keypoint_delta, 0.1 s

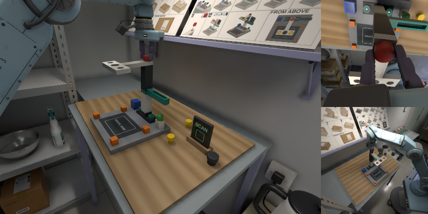R -59 96 626, 0 100 -1, 82 0 -57, 30. Camera 392, 2 44 90, 100 -5 0

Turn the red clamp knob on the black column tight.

R507500506519500513478500489
